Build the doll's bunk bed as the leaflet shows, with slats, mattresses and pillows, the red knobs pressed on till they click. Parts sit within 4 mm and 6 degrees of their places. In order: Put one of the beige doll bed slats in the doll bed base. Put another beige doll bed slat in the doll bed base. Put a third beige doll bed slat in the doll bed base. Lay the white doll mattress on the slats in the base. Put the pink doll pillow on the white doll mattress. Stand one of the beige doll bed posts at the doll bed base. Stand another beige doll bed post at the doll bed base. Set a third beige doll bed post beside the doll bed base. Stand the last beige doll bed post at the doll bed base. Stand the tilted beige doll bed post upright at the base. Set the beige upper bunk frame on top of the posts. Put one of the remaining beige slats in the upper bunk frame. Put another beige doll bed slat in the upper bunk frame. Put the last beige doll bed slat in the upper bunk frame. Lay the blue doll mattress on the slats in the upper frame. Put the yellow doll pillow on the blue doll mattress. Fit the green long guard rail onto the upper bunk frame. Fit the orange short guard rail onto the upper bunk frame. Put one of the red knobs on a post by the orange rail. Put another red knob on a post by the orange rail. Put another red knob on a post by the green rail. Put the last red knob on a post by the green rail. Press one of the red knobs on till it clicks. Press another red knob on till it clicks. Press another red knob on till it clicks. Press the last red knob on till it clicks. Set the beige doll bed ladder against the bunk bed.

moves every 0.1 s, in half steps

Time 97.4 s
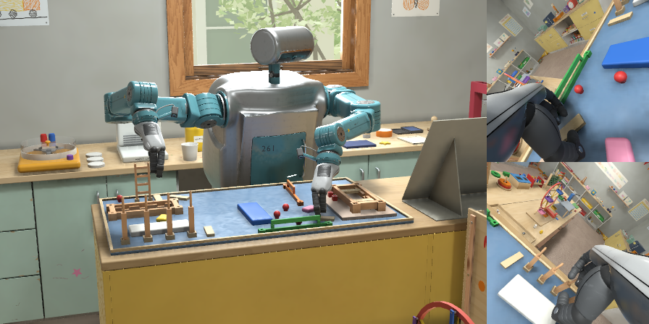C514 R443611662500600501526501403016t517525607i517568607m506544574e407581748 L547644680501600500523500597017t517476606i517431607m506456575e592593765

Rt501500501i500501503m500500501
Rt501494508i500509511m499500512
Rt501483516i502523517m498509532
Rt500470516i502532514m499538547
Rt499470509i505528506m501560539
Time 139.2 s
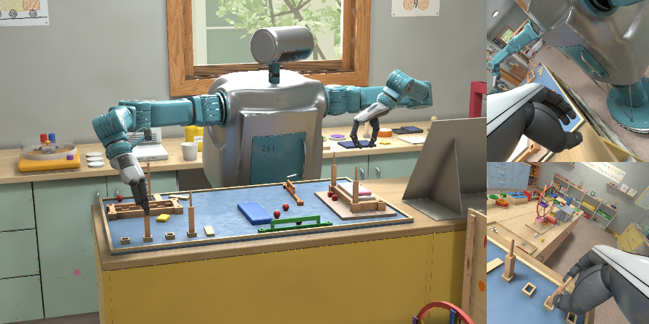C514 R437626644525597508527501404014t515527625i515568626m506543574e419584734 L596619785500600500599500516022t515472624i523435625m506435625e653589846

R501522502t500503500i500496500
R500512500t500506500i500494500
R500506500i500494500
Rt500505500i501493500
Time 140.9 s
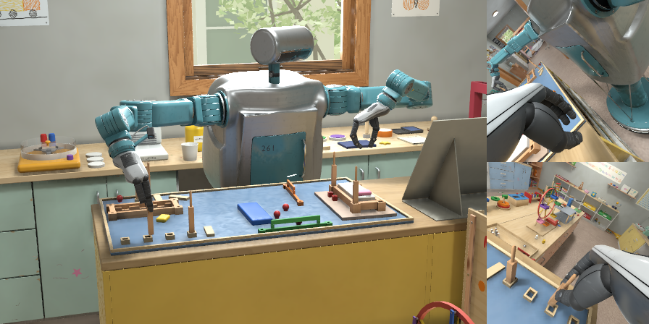C514 R439624644525596508528501404001t515534624i516556625m506544568e421584733 L596619785500600500599500516022t515472624i523435625m506435625e653589846

R595468475500502500500
R611474474m500500497
R613478477500502500500e553474472
R613482483e553476475
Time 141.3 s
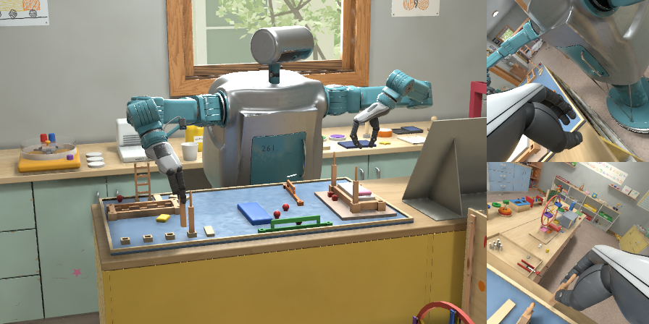C514 R463617638525596508527501404001t515534624i516556625m506544565e431580727 L596619785500600500599500516022t515472624i523435625m506435625e653589846

R611486487500504500500m500501498
R610490491
R608490496500502500500
R608490501500502500500
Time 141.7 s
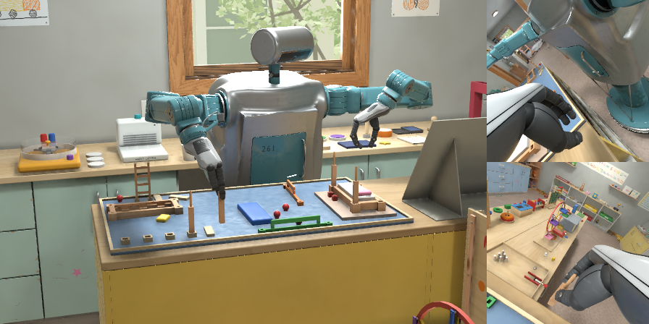C514 R486614636525596508525501403001t515534624i516556625m506545563e442577723 L596619785500600500599500516022t515472624i523435625m506435625e653589846

R606492505
R604492509500502500500e556480491
R604494515
R602492519500502500500
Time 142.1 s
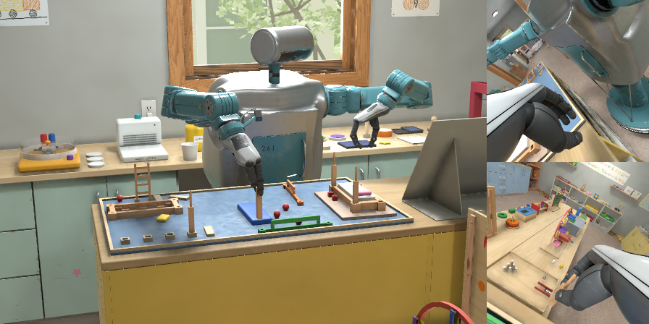C514 R509612638525597508523502403001t515534624i516556625m506545563e454573720 L596619785500600500599500516022t515472624i523435625m506435625e653589846

R601496523500502500500
R599496528500504500500
R597494535
R597496540500502500500e554480503
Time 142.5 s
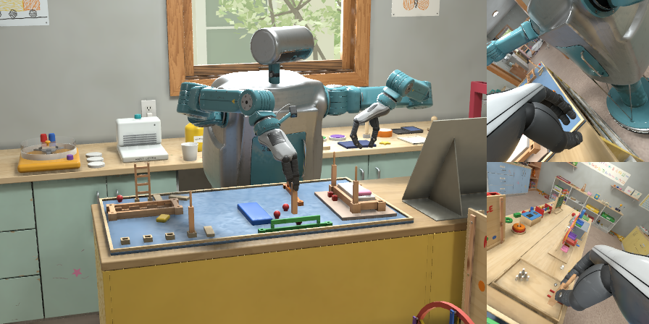C514 R530611644525597507521502402001t515534624i516556625m506545563e465571720 L596619785500600500599500516022t515472624i523435625m506435625e653589846

R595496544
R593496548500502500500
R592498553t502512497i501490497
R590498557503502500500
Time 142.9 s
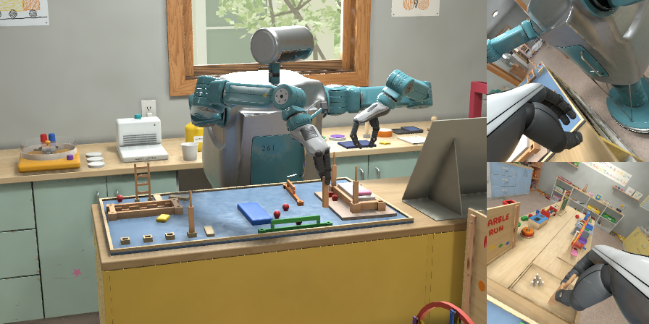C514 R547611652525597507520502402001t515534624i516556625m506545563e476568721 L596619785500600500599500516022t515472624i523435625m506435625e653589846

R590500562503502500500e553484518
R588502567500502500500e556482518
R585502572500502500500e554484519
R584506578e554486522
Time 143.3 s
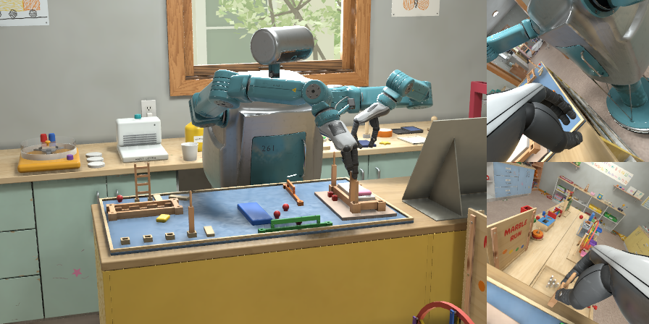C514 R566611666525597508519503402001t515536625i516558626m506545563e488565725 L596619785500600500599500516022t515472624i523435625m506435625e653589846

R584508580500502500500
R578514580500504500500
R572520578
R553524563
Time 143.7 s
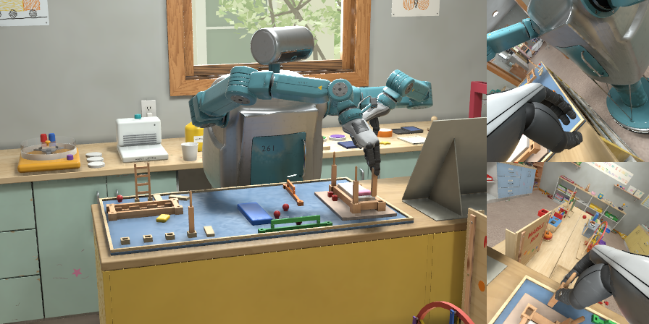C514 R585614685525597507516503401001t515536625i516558626m506545563e499563730 L596619785500600500599500516022t515472624i523435625m506435625e653589846

R532526539
R513520518e511514498
R505510506
hold
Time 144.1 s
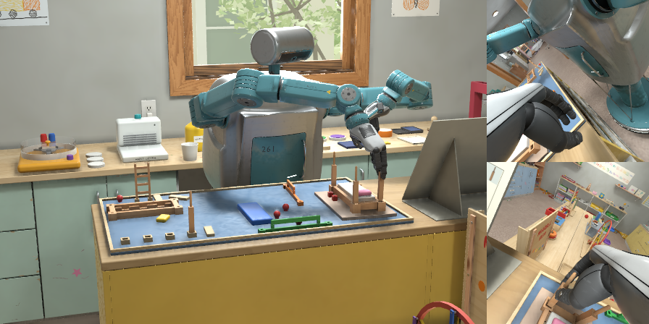C514 R589618690525597507516503401001t515536625i516558626m506545563e503566731 L596619785500600500599500516022t515472624i523435625m506435625e653590846

R500498500
hold
hold
R498502501496500498500
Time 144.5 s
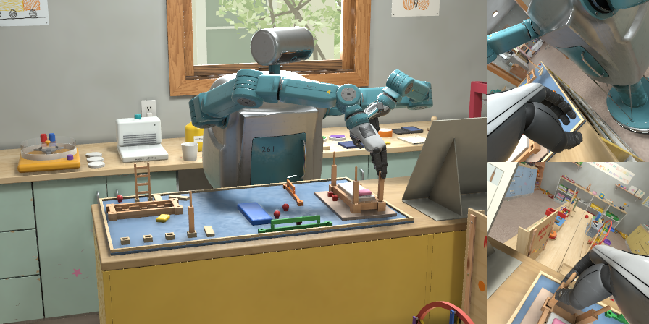C514 R589618690525597507516503401001t515536625i516558626m506545563e502566731 L596619785500600500599500516022t515472624i523435625m506435625e653590846

R498504507492498497500
R500510506
R498520501
R500524500
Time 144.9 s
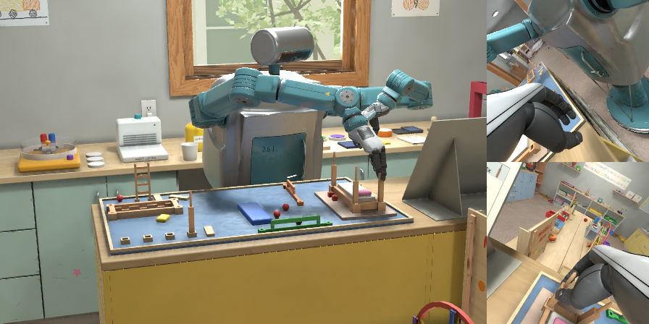C514 R589620691526596504517499402001t515536625i516558626m506545563e501565730 L596619785500600500599500516022t515472624i523435625m506435625e653590846

R500522500
R500512500
hold
hold
R500498500t501507498i502491497
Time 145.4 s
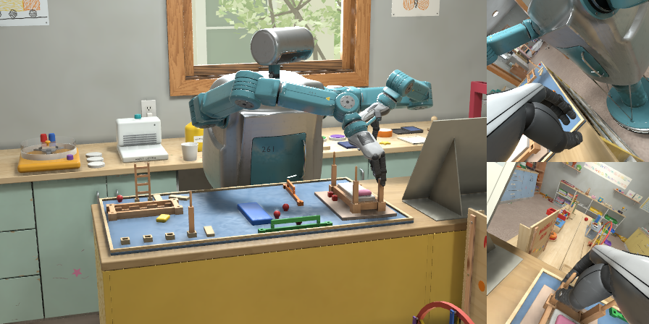C514 R589623691526596504517499402001t515536625i516558626m506545563e501566730 L596619785500600500599500516022t515472624i523435625m506435625e653590846

Rt500502499i500497499
R500496500t500499500i500501500
R500494500t500499500
R499486498t500499500i500502500
